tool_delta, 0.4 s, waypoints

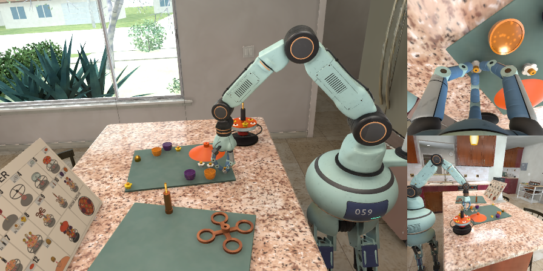R 50 639 1063, 1 100 0, -55 0 83, 17, tips 0 -14 146, 16 9 146, -15 8 147. Base. Camera 1590, -3 42 91, 100 6 0

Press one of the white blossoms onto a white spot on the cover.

R500500500500500500483t500506498i492496497m509495496
